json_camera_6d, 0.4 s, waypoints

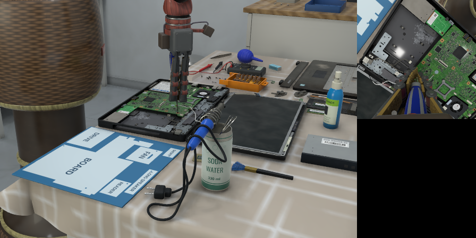R -4 -65 1166, -1 92 39, -31 -37 87, 11. Base. Camera 457, 1 -92 -39
{"arm": {"position": [-0.004, -0.065, 1.166], "rotation": [-0.952, 0.108, -0.288, -0.307, -0.375, 0.875], "gripper": 0.011}, "base": [0.000, 0.000, 0.000]}

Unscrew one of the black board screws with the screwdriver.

{"arm": {"position": [-0.003, -0.063, 1.166], "rotation": [-1.000, -0.016, 0.005, 0.011, -0.392, 0.920], "gripper": 0.001}, "base": [0.000, 0.000, 0.000]}
